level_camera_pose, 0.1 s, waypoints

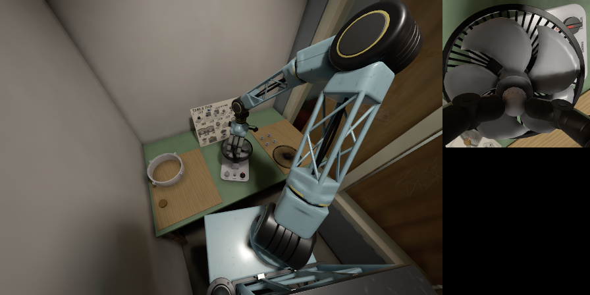R 103 711 604, -1 100 -3, -35 -3 -94, 19, tips 0 -24 158, 30 95 176, 0 19 160, -30 95 176. Base. Camera 1700, 0 78 62, 100 0 0
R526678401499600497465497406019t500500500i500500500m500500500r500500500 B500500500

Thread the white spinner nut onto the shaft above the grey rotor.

R526679401499600497465497406006t500509496m500487494
